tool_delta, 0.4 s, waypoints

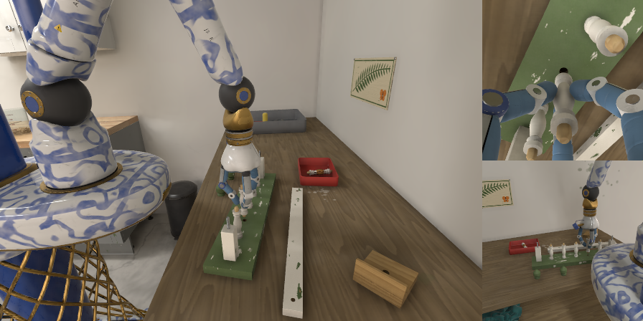R -13 311 506, 0 100 0, 97 0 -24, 13, tips 0 -14 145, 14 8 145, -12 7 146. Base. Camera 391, -2 38 93, 100 6 0

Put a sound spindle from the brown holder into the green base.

R500500516500500500487t500508496i489494494m511493494 B500500500
